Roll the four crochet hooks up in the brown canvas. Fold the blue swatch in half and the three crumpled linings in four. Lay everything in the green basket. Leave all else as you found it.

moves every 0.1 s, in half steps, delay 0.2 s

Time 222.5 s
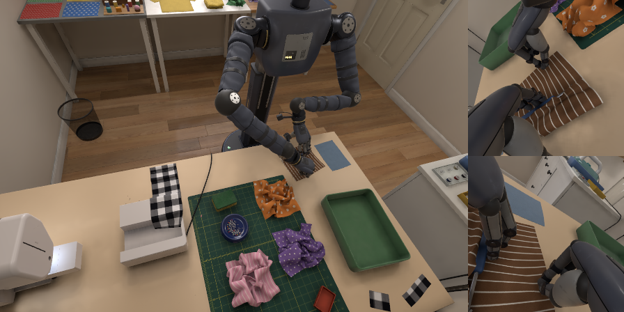C554 R602729392514599499599486495000t512544623i517550625m506545563r490543556l478542551e508640407 L597727429499600503460497592096t515512623i521394624m504393625r487394622l472395602e664682477

hold
hold
hold
hold
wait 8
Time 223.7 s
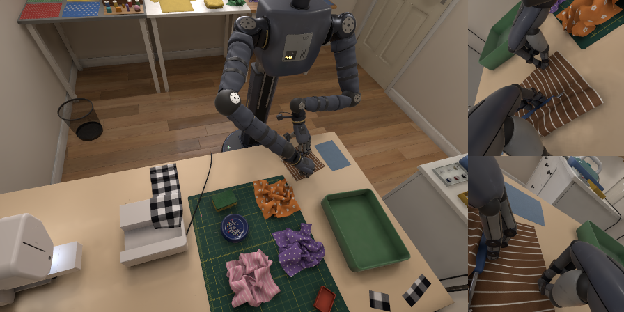C554 R602729392514599499599486495000t512544623i517550625m506545563r490543556l478542551e508640407 L597727429499600503460497592096t515512623i521394624m504393625r487394622l472395602e664682477

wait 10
L502498499
L504496500
L506494499
L507492501
L507492501
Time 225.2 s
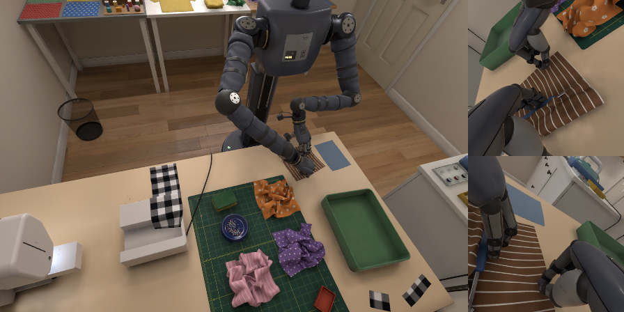C554 R602729392514599499599486495000t512544623i517550625m506545563r490543556l478542551e508640407 L598727429499600503460497592096t515512623i521394624m504393625r487394622l472395602e665682477

L506494503
L507496505
L508498507
L506498508e509496500
